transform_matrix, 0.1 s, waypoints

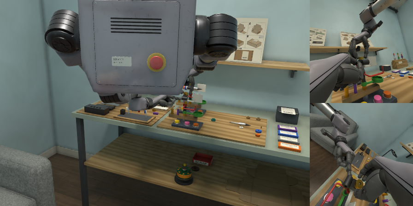R 699 -185 988, -1 0 -100, 34 94 0, 30, tips 15 24 125, 22 69 126, 5 69 125, -11 40 66, -27 38 59. L 641 -120 911, 12 -80 -58, -67 37 -64, 0, tips 32 -78 95, 26 -106 124, 5 -40 64, -11 -37 59, -27 -36 54. Base. Camera -754 -83 1377, 95 5 -30, 6 -100 2
right matrix: -0.939 0.343 -0.011 0.699 0.343 0.939 -0.001 -0.185 0.010 -0.005 -1.000 0.988; gripper: 0.030; thumb: 0.015 0.024 0.125; index: 0.022 0.069 0.126; middle: 0.005 0.069 0.125; ring: -0.011 0.040 0.066; little: -0.027 0.038 0.059
left matrix: -0.729 -0.673 0.121 0.641 -0.471 0.366 -0.802 -0.120 0.496 -0.642 -0.584 0.911; gripper: 0.000; thumb: 0.032 -0.078 0.095; index: 0.026 -0.106 0.124; middle: 0.005 -0.040 0.064; ring: -0.011 -0.037 0.059; little: -0.027 -0.036 0.054
base: 0.000 0.000 0.000

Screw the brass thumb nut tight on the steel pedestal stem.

right matrix: -0.934 0.356 -0.006 0.700 0.356 0.934 -0.001 -0.184 0.005 -0.003 -1.000 0.987; gripper: 0.017; thumb: 0.015 0.032 0.125; index: 0.021 0.062 0.126; middle: 0.005 0.063 0.125; ring: -0.011 0.040 0.065
left matrix: -0.727 -0.675 0.125 0.641 -0.477 0.366 -0.799 -0.120 0.494 -0.640 -0.588 0.911; index: 0.026 -0.111 0.121; middle: 0.005 -0.040 0.065; ring: -0.011 -0.037 0.058
